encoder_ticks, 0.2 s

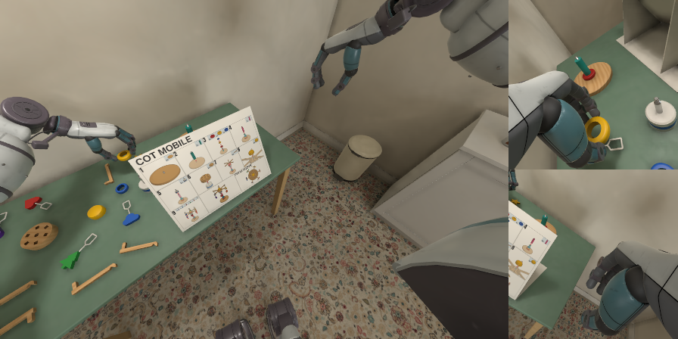R joints 74 84 -28 120 86 -70 12, 617 -409 362, 0 0 -100, 92 38 0, 38, tips 21 29 153, 34 87 154, 9 87 154. L joints 84 47 -49 74 96 -74 -55, 819 319 117, -2 -4 -100, -34 94 -3, 43, tips 21 -25 153, 34 -89 155, 9 -88 154. Torso joints 408. Base. Head -20 54. Camera 215 -25 629, 55 -20 -81, -34 -94 0
2886,2998,1724,3417,3031,1254,2189,38,21,29,153,34,87,154,9,87,154,3000,2583,1495,2894,3139,1210,1419,43,21,-25,153,34,-89,155,9,-88,154,408,0,0,2048,1822,2664

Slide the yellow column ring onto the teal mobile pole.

2885,3000,1724,3416,3032,1257,2189,38,21,29,153,34,87,154,9,87,154,3032,2528,1487,2872,3111,1207,1453,28,23,-43,150,33,-80,153,9,-80,152,408,0,0,2048,1822,2664
